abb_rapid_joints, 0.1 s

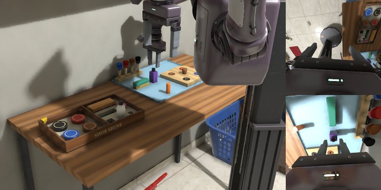R joints 71 115 -94 110 -68 0 42, 231 -549 102, 0 0 -100, 68 -73 0, 40. L joints 162 43 -107 136 -75 61 -145, 271 130 418, 0 0 -100, 52 -85 0, 110. Torso joints 761. Base. Camera 366 1067 734, -5 -89 -44, -100 5 1
T_ROB_R: MoveAbsJ [71.4,114.8,-94.0,110.4,-67.7,0.0,42.5], vmax, fine, tool0;
T_ROB_R: g_MoveTo 39.9;
T_ROB_L: MoveAbsJ [162.4,43.0,-106.6,135.6,-75.1,60.6,-145.3], vmax, fine, tool0;
T_ROB_L: g_MoveTo 110.0;
Set_torso [761.4];
Set_base [0.0,0.0,0.0];

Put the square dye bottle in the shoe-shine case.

T_ROB_R: MoveAbsJ [71.0,114.4,-95.7,109.9,-65.2,-0.3,42.1], vmax, fine, tool0;
T_ROB_L: MoveAbsJ [162.4,42.9,-106.5,135.6,-75.1,60.6,-145.3], vmax, fine, tool0;
